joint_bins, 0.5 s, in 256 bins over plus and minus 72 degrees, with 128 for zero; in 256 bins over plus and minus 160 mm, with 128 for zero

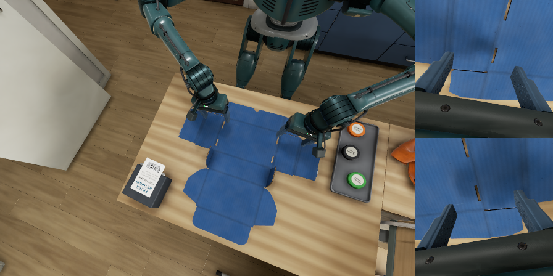R joints 101 36 -105 90 103 -71 -128, 522 -137 924, 7 19 -98, -1 -98 -19, 80. L joints 98 36 -101 89 101 -73 -130, 526 135 925, 7 -20 -98, -2 -98 20, 80. Torso joints 346. Base. Camera 795 -3 1583, -27 -20 -94, -32 94 -11

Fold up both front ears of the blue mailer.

126 134 119 149 119 128 142 185 126 135 119 150 119 128 143 185 128 128 128 128
